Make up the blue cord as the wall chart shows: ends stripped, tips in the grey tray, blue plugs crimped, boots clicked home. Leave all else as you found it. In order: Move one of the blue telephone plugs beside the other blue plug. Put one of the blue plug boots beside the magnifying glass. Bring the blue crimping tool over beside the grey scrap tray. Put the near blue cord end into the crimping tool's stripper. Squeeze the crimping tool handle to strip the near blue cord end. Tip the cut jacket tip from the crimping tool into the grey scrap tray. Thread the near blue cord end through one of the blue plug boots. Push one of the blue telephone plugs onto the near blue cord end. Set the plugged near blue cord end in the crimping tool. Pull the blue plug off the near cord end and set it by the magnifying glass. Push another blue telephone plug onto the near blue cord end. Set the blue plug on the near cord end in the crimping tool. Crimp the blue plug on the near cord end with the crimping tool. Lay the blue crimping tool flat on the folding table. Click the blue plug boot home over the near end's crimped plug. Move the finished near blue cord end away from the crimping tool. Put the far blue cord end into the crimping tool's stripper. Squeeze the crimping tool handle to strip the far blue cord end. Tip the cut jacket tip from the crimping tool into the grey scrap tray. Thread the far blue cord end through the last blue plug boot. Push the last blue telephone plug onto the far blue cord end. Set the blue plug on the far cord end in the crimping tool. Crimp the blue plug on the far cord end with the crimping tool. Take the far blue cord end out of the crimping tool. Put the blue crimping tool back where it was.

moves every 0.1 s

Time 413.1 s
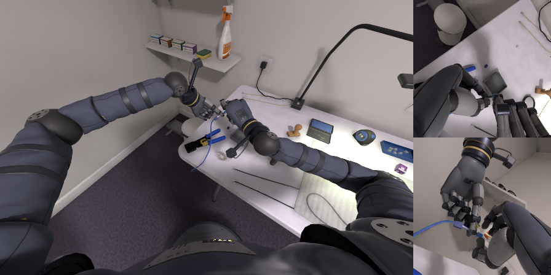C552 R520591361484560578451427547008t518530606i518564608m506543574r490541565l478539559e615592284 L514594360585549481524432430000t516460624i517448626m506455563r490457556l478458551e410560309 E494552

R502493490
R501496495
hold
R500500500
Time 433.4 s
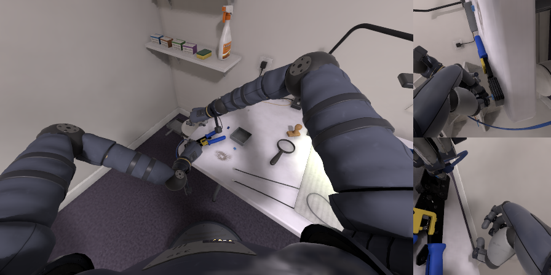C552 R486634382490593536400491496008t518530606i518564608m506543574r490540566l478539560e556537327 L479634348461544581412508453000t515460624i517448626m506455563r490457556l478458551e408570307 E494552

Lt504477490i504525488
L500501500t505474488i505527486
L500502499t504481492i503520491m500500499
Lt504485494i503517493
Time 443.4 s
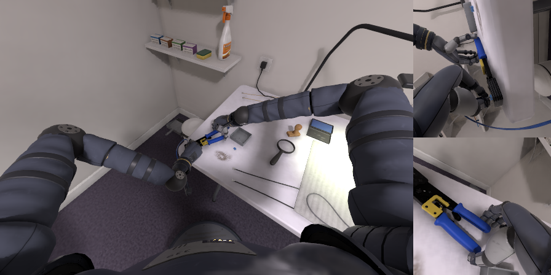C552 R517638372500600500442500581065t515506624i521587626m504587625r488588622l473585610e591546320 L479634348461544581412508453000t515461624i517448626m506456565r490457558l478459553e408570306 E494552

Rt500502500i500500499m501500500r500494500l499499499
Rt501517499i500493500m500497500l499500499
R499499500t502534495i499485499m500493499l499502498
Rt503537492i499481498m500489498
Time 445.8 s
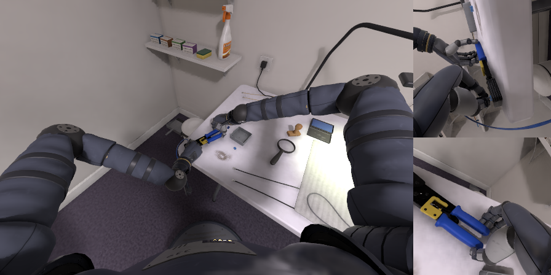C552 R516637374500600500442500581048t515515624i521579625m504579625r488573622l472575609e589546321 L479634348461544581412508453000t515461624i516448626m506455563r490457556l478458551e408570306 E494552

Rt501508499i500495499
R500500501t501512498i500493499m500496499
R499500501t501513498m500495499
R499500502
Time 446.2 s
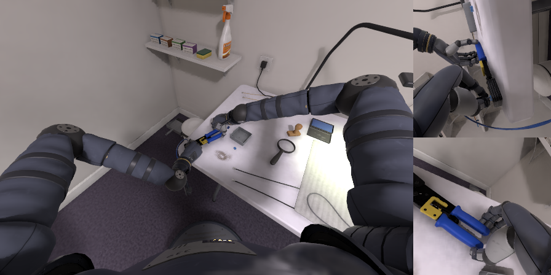C552 R516637374500600500442500581047t515516624i521579625m504579625r488573622l472575609e589546321 L479634348461544581412508453000t515461624i516448626m506455563r490457556l478458551e408570306 E494552

Re501505500
hold
R500500500
hold
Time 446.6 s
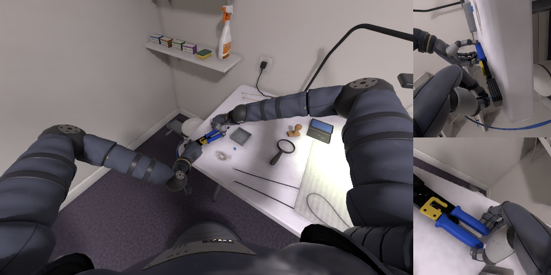C552 R516638374500600500442500581047t515516624i521579625m504579625r488573622l472575609e589548321 L479635348461544581412508453000t515461624i516448626m506455563r490457556l478458551e408571306 E494552

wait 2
Rt502515498i500492499
Rt503521497i500489499m500493499
hold
Rt503521496i499488498
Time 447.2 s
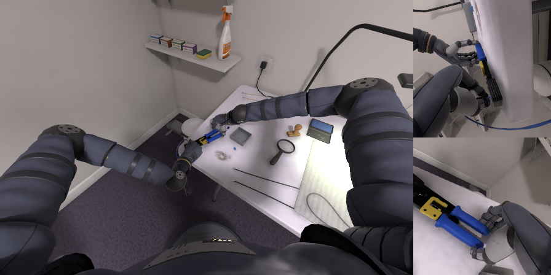C552 R516638374500600500442500581046t515517624i521579625m504579626r488573622l472575609e589548321 L479635348461544581412508453000t515461624i516448626m506455563r490457556l478458551e408571306 E494552

Rm500492498
hold
Rt503525495i500486498m500491498
R499500500t504537488i500479496m500487497
R499500501t505540486i499477495
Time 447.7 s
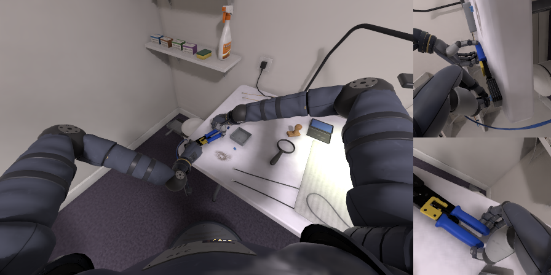C552 R516638374500600500442500581045t515518624i521578625m504579625r488573622l472575609e589548321 L479635348461544581412508453000t515461624i516448626m506455563r490457556l478458551e408571306 E494552

Rt505541486i499476495m500485496r500498500l500499500
hold
Rl500499500
hold
hold
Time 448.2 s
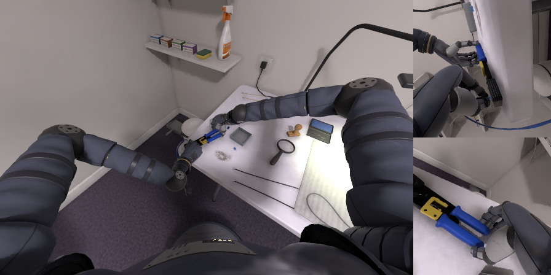C552 R515638374500600500441500581045t514518624i521578625m503579625r488571622l472574609e589548321 L479635348461544581412508453000t515461624i516448626m506455563r490457556l478458551e408571306 E494552

hold
L500499500
L500498500
hold
Rt505537486i499474493m501483496r500499500l500498500 L500499500
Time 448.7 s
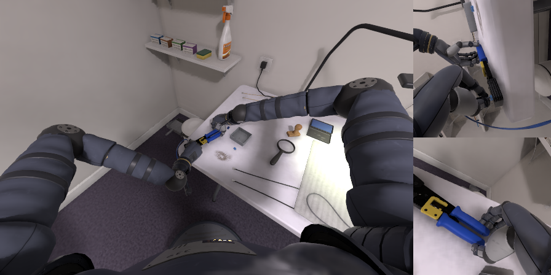C552 R515638374500600500442500581038t515523624i521576625m503576625r488571622l472574609e589548321 L479634348461544581412508453000t515461624i516448626m506455563r490457556l478458551e408570306 E494552

Rr500497500l500496500
hold
hold
R502500497t504530491i500481496m501488497
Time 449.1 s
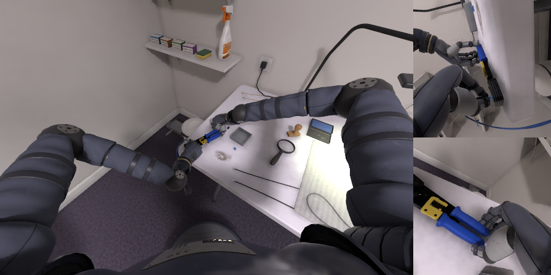C552 R515638374500600500442500581038t515522624i520575625m504575626r488568622l472570609e589548321 L479634348461544581412508453000t515461624i516448626m506455563r490457556l478458551e408570306 E494552

R503500495t501510498i500493499m500496499l500501500
Rt499499500i500501500m500501500r500502500l500502500
Rt499498500i500502500m500502500r500503500l500503500
Rt499497500i500503500m500503500r500505500l500504500
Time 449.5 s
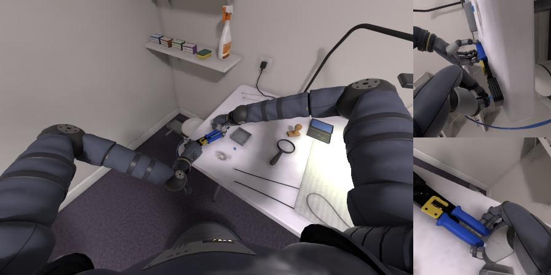C552 R516638373500600500442500581046t515517625i520579625m503579626r488570622l472572609e590548320 L479634348461544581412508453000t515461624i516448626m506455563r490457556l478458551e408570306 E494552

Rt499499500i500502500m500503500r500505500l500505500
Rt499497500i500503500m500503500r500509500l500508500
R501500499t499495499i500507500m501506499r500511500l500511500
R502500498t499494499i501508500m501507499r500510500l500510500
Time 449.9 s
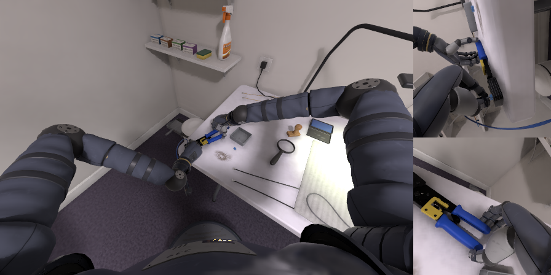C552 R516638373500600500442500581060t515510624i520586626m503585626r488580622l472582609e591548320 L479634348461544581412508453000t516461624i516448626m506455563r490457556l478458551e408570306 E494552

R503500497t499495500i501507500m501505499
Ri500502500
Rt500501500i500496500m500501500
Rt501503500i500496500
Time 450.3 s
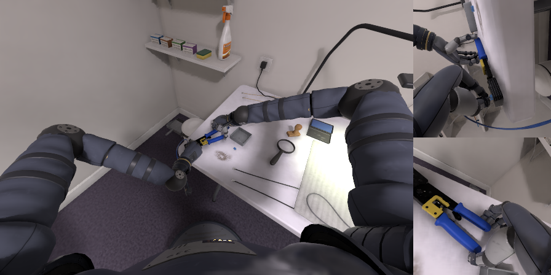C552 R517638372500600500442500581070t514506624i521590626m504591625r488586622l472588609e592548320 L479634348461544581412508453000t516461624i516448626m506455563r490457556l478458551e408570306 E494552

Ri500501500m500499500
R500500499t501513500i500495500m500496500r500499500
hold
R501500498t500501500i500498500m500501500r500500499
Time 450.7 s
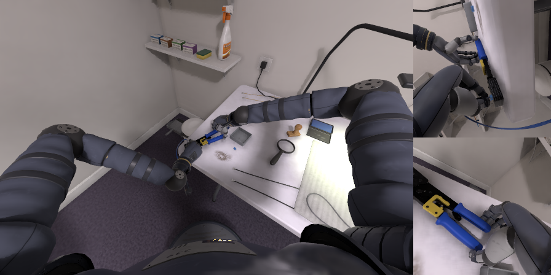C552 R517638372500600500442500581060t515513624i521588625m504588625r488585622l472588609e592548320 L479634348461544581412508453000t515461624i516448626m506455563r490457556l478458551e408570306 E494552

R502500497t500492500i500502500m500504500r500502500l500501500 Lt501490497r500499499l501500499
Rt500491500i500504500m500505500r500503500l500503500
Rt500493500i500504500m500505500r500504500l500504499
Rt500493500i500504500m500505500r500506500l500504498
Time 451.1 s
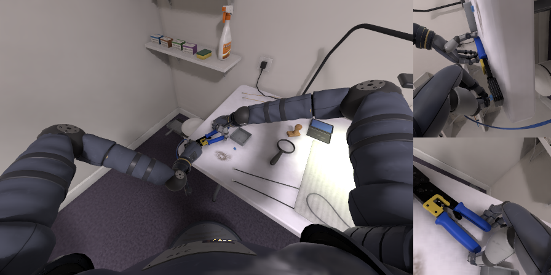C552 R518638371500600500442500581073t515504624i521592625m504594625r488588622l472590609e593548319 L479634348461544581412508453000t515460624i516448626m506455563r490457556l478458551e408570306 E494552

Ri500502500m500501500r500507500l500505498
Rm500499500
L500498500
Rl500503499 L500496500
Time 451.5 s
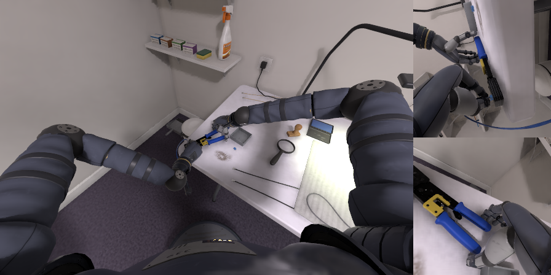C552 R518638371500600500442500581080t515499624i521594625m504595625r487595622l472594608e593548319 L479634348461544581412508453000t515460624i516448626m506455563r490457556l478458550e408570306 E494552

L500495500
L500494500
L500490500
L500487499
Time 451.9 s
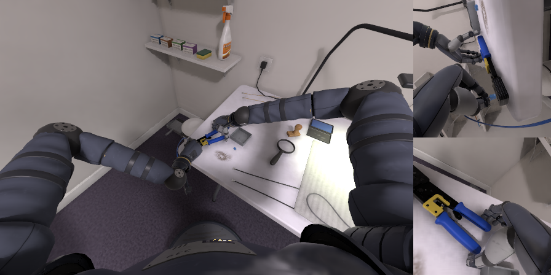C552 R518638371500600500442500581080t515499624i521594625m504595625r487595622l472596607e593548319 L479631348461544581412508453000t515460624i516448626m506455563r490457556l478458550e407568306 E494552

L500491499
hold
hold
hold
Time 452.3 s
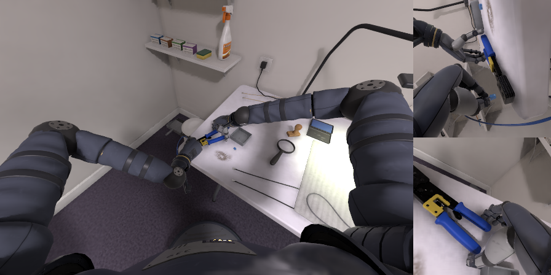C552 R518638371500600500442500581080t515499624i521594625m504595625r487595622l472596607e593548319 L479628348461544581412508453000t515460624i516448626m506455563r490457556l478458550e407567306 E494552

hold
R500498500 L500499500500499499500
R500489500 L500495500498497497500
R500480500499500500500 L500490500495496495500
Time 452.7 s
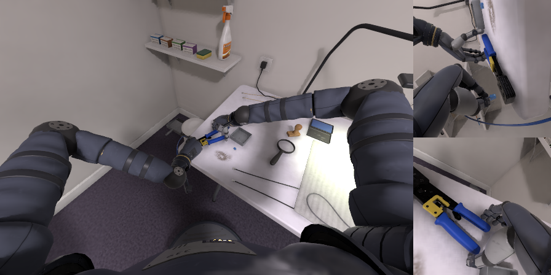C552 R518636371500600500442500581080t515499624i521594625m504595625r487595622l472596607e593547319 L479628348460546579413509451000t515460624i516448626m506455563r490457556l478458550e407567306 E494552

R501478500494501503500e504486497 L501487501494495493500e497492500
R501482501488503506500e504493497 L501487501495495493500e498490501
R499483503485504508500 L501488501495495493500e497493500
R498484502485504509500 L501488502494494493500
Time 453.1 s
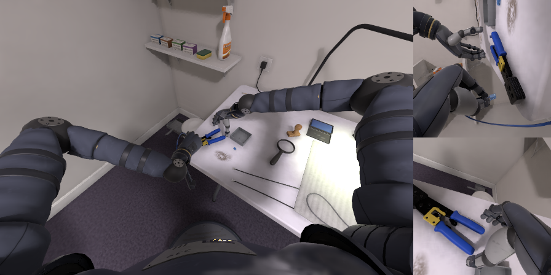C552 R517628371492599485444508583080t515499624i521594625m504595625r487595622l472596607e594543318 L479623348460557572418514444000t515460624i516448626m506455563r490457556l478458550e405564306 E494552

R497484501485504509500 L501488502494494493500
R496484500484503509500 L502487501494495493500
R494485499484503509500 L502488501494495493500
R493487499485504509500 L502488502494495493500
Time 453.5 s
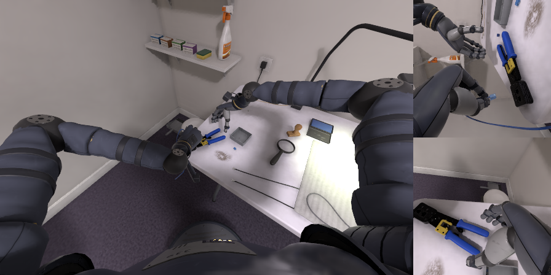C552 R515621371478591464447520582080t515499624i521594625m504595625r487595622l472596607e595547318 L480618348461567563425516436000t515460624i516448626m506455563r490457556l478458550e404562306 E494552

R492488499485504509500 L502488502495494494500
R491488498484503508500 L502488502495494494500
R490489497484503508500e492508504 L503489502494495493500
R489490496485504509500e493508504 L503489502494495493500
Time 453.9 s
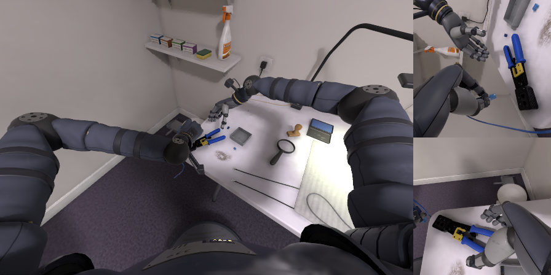C552 R511615369465576446448532579080t515499624i521594625m504595625r487595622l472596607e593551319 L481613349463576554432518428000t515460624i516448626m506455563r490457556l478458550e403560306 E494552

R489491495485504509500e493508502 L503488502494494493500e501492502
R489492495485503508500 L504488502494494493500
R489494495485503508500 L504488502495495493500
R488497493484504508500 L504490502495495493500
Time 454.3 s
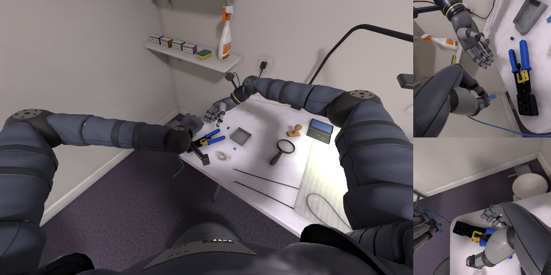C552 R505611367453557432447543573080t515499624i521594625m504595625r487595622l472596607e589556321 L483609349468584544441518422000t515460624i516448626m506455563r490457556l478458550e403558306 E494552

R487497493485504509500 L504489503494495493500
R487498492485504509500 L504490503494495494500
R487499491485504508500e495522499 L502493501497497496500
R487501490485503508500e495526497
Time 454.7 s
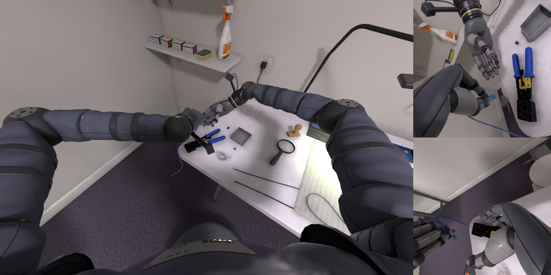C552 R499609363443534425445552565080t515499624i521594625m504595625r487595622l472596607e587564320 L484605350473589535448517417000t515460624i516448626m506455563r490457556l478458550e404557307 E494552

R488503489484503509500e496528495 L500500500
R488504490484504509500e496527494
R489506489485504508500e497527493
R490506489486503508500e497526491
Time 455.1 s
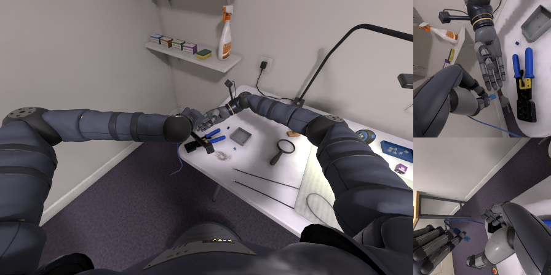C552 R494610358436508423441559555080t515499624i521594625m504595625r487595622l472596607e585575318 L484605350473589536448517417000t515460624i516448626m506455563r490457556l478458550e404557307 E494552

R494504492491502505500e498517494
hold
hold
R500500500
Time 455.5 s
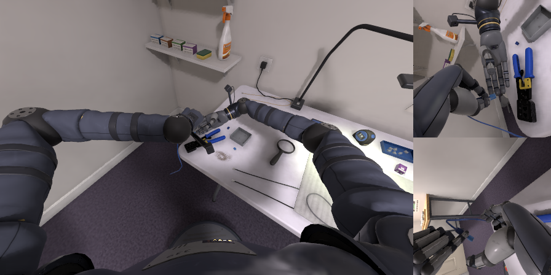C552 R492611356435499424439561551080t515499624i521594625m504595625r487595622l472596607e585580317 L484605350473589536448517417000t515460624i516448626m506455563r490457556l478458550e404557307 E494552

hold
hold
Rt500499500i499502500m500494499r500498500
Rt500496500i497506500m500474492r500483498l501492503
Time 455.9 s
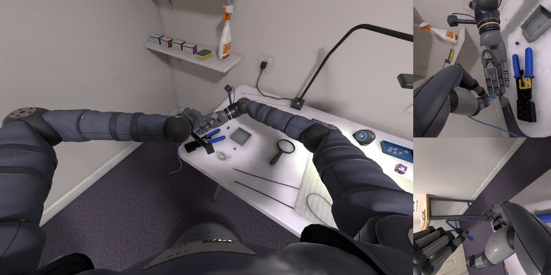C552 R492611356435499424439561551080t515499624i521595625m504593625r487595622l472596607e585580317 L484605350473589536448517417000t515460624i516448626m506455563r490457556l478458550e404557307 E494552

Rt500492499i495509499m501459474r501455480l504466501
Rt500491498i495508498m502462459r502450456l507446480
Ri497504499m500478462r502470451l505456455
Ri499502499m501492482r501491472l502482456
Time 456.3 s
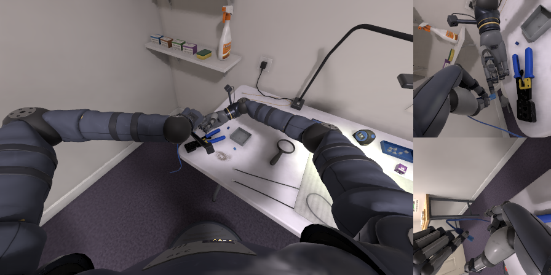C552 R492611356435499424439561551070t515490623i515605624m505546583r489540579l479539585e585580317 L484605350473589536448517417000t515460624i516448626m506455563r490457556l478458550e404557307 E494552

Ri500501500m501498493
Rt500499500m501499496r501500498l500502493
Rr501500498l500501497
Rr500500498
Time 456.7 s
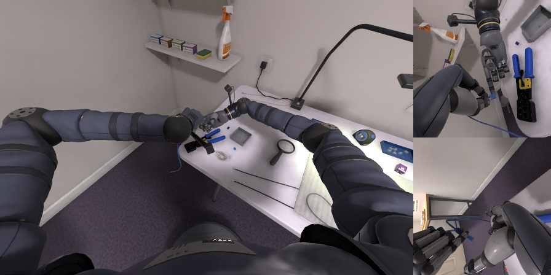C552 R492611356435499424439561551071t515488623i515606624m506544575r490540569l478539561e585580317 L484605350473589536448517417000t515460624i516448626m506455563r490457556l478458550e404557307 E494552

Rr500500497
hold
hold
Rl501500500
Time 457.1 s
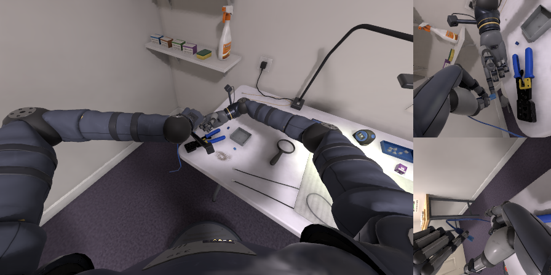C552 R492611356435499424439560551071t515488623i515606624m507543575r490540566l478539560e585580317 L484605350473589536448517417000t515460624i516448626m506455563r490457556l478458550e404557307 E494552

hold
hold
hold
hold
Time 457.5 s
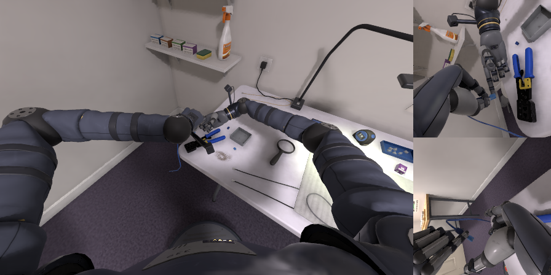C552 R492611356435499424439560551071t515488623i515606624m507543575r490540566l479539560e585580317 L484605350473589536448517417000t515460624i516448626m506455563r490457556l478458550e404557307 E494552

hold
hold
hold
hold
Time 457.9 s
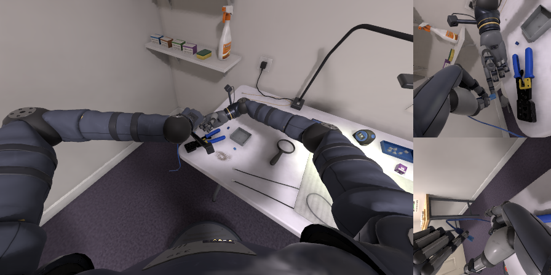C552 R492611356435499424439560551071t515488623i515606624m507543575r490540566l479539560e585580317 L484605350473589536448517417000t515460624i516448626m506455563r490457556l478458550e404557307 E494552

hold
hold
hold
hold
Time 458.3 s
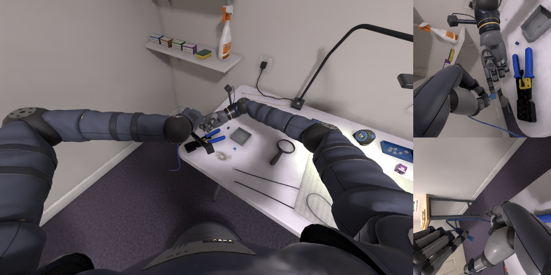C552 R492611356435499424439560551071t515488623i515606624m507543575r490540566l479539560e585580317 L484605350473589536448517417000t515460624i516448626m506455563r490457556l478458550e404557307 E494552

hold
hold
hold
hold
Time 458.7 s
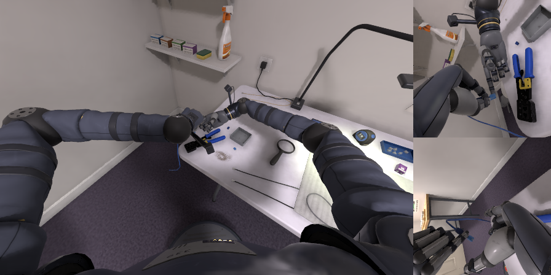C552 R492611356435499424439560551071t515488623i515606624m507543575r490540566l479539560e585580317 L484605350473589536448517417000t515460624i516448626m506455563r490457556l478458550e404557307 E494552

hold
hold
hold
hold
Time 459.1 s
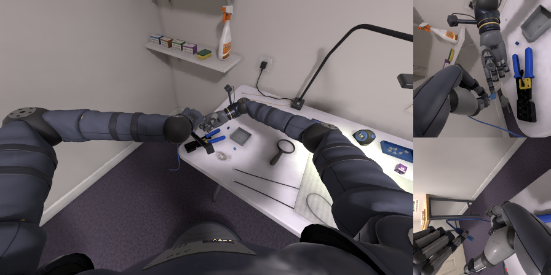C552 R492611356435499424439560551071t515488623i515606624m507543575r490540566l479539560e585580317 L484605350473589536448517417000t515460624i516448626m506455563r490457556l478458550e404557307 E494552

hold
hold
hold
hold
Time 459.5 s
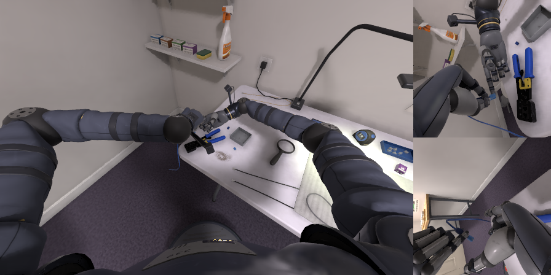C552 R492611356435499424439560551071t515488623i515606624m507543575r490540566l479539560e585580317 L484605350473589536448517417000t515460624i516448626m506455563r490457556l478458550e404557307 E494552

hold
hold
R499499498t501514502i500492502
R497498496499500499500t501518502i500488502e501503499
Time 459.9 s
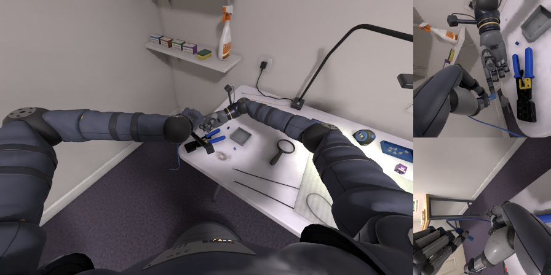C552 R492610356435499424439560552067t515491623i515603624m507543575r490540566l479539560e585579317 L484605350473589536448517417000t515460624i516448626m506455563r490457556l478458550e404557307 E494552

R496499495t500516501i500488501e501506497
R495499493t500512500i500489500e501506497
R494500492t500513500i500489500
R493499492t500515500i500489500
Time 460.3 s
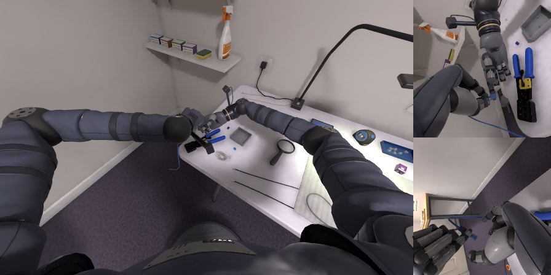C552 R490610353435499424440561551038t515512625i515587626m507543575r490540566l479539560e586582315 L484605350473589536448517417000t515460624i516448626m506455563r490457556l478458550e404557307 E494552

R493500492t500512500i500489500
R494500493t500509500i500489500
R496500496t500508500i500488500
Rt500507500i500488500
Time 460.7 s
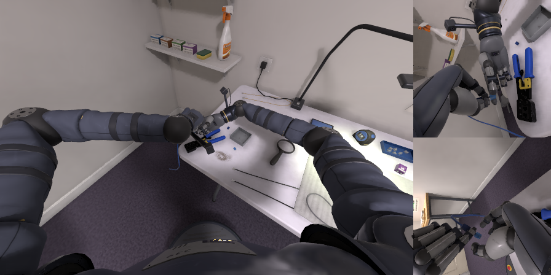C552 R487610351435499424440561551017t515525625i515572626m507543575r490540566l479539560e586582315 L484605350473589536448517417000t515460624i516448626m506455563r490457556l478458550e404557307 E494552

Rt500502499i500496499m500500498r500500499l500500499
Rt500502500i500496500m500500499l500499500
Rt500502499i500496499l500500499
Rt500501500i500498500l500500501
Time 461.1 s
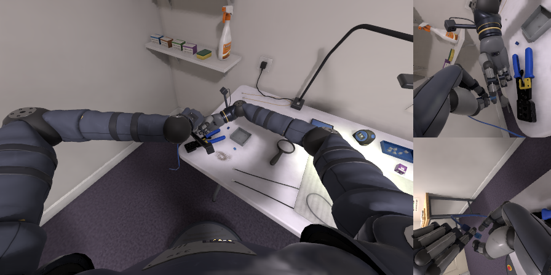C552 R487610351435499424440561551008t515530624i516563625m507543574r490540566l479539559e586582315 L484605350473589536448517417000t515460624i516448626m506455563r490457556l478458550e404557307 E494552

Rt500504500i500495500
Ri500497500
Rt499504500i500495500
Rt499504500i500495500
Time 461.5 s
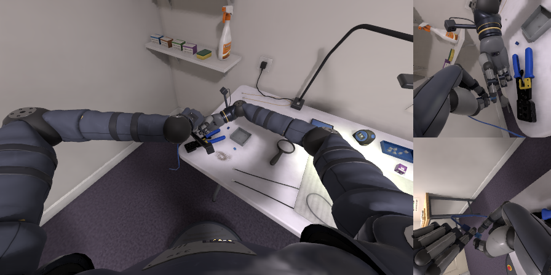C552 R487610351435499424440561551002t515534624i516559625m507543574r490540566l479539560e586582315 L484605350473589536448517417000t515460624i516448626m506455563r490457556l478458550e404557307 E494552

Rt500504500
Rt500504500i500495500
Rt500502499i500497499l500500499
Rm500500499r500501499l500500498
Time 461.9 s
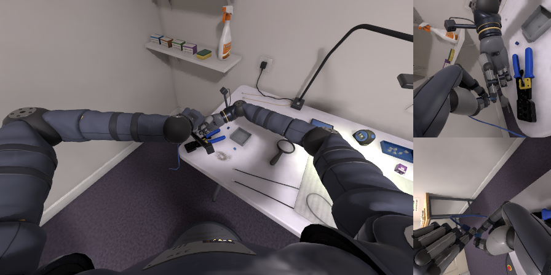C552 R487610351435499424440561551000t515535624i516557626m507543574r490540565l479539560e586582315 L484605350473589536448517417000t515460624i516448626m506455563r490457556l478458550e404557307 E494552

Rm500500498r500501498
Rt501503499m500500497l500500498
Rr500500498
hold
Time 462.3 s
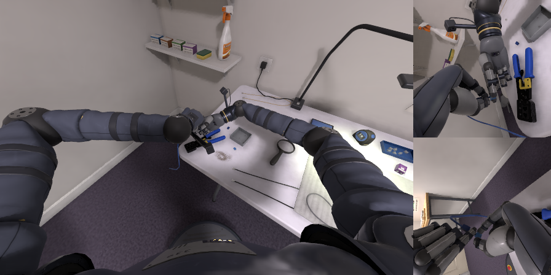C552 R487610351435499424440561551000t515535624i516557625m507543571r490541563l479539557e586582315 L484605350473589536448517417000t515460624i516448626m506455563r490457556l478458550e404557307 E494552

hold
Rt500506498i501494498m500500499r499500499l500501499
Rt500508498i501492497m500500497r500500497l501501498
Rl501501498
